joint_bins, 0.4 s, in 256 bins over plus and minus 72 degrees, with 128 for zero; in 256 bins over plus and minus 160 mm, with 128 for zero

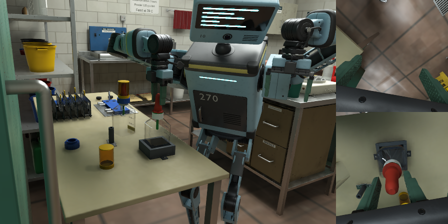R joints 143 34 -95 104 -69 93 -83, 471 -137 214, -1 0 -100, 46 89 0, 44. L joints 14 130 37 117 131 -86 44, 393 300 282, 0 0 -100, 0 100 0, 110. Torso joints 370. Base. Camera 1355 336 472, -86 -42 -29, -45 89 4

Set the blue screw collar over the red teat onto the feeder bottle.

134 127 129 122 134 133 124 180 128 128 128 128 128 128 128 255 128 128 128 128
